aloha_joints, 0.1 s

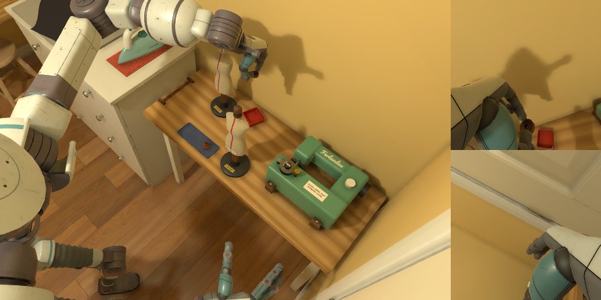R joints 27 17 -9 136 19 -31 95, 641 -82 1023, 50 86 12, 86 -50 1, 119, tips 21 -14 152, 30 130 154, 6 130 155. L joints 150 72 -107 107 -112 88 -97, 722 498 1119, 4 -9 -99, -65 -76 4, 11, tips 24 -36 133, 27 -77 136, 8 -56 79. Torso joints 394. Base. Camera 544 -291 1930, 6 52 -85, 99 -10 0
[2.619, 1.265, -1.873, 1.863, -1.956, 1.544, -1.697, 0.09, 0.024, -0.036, 0.133, 0.027, -0.077, 0.136, 0.008, -0.056, 0.079, 0.463, 0.302, -0.160, 2.367, 0.328, -0.545, 1.663, 1.00, 0.021, -0.014, 0.152, 0.030, 0.130, 0.154, 0.006, 0.130, 0.155, 0.394, 0.000, 0.000, 0.000]

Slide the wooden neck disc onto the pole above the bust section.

[2.629, 1.359, -1.846, 1.843, -1.941, 1.500, -1.921, 0.00, 0.025, -0.045, 0.129, 0.028, -0.068, 0.131, 0.008, -0.056, 0.079, 0.464, 0.300, -0.160, 2.368, 0.327, -0.546, 1.663, 1.00, 0.021, -0.014, 0.152, 0.030, 0.130, 0.154, 0.006, 0.130, 0.155, 0.394, 0.000, 0.000, 0.000]
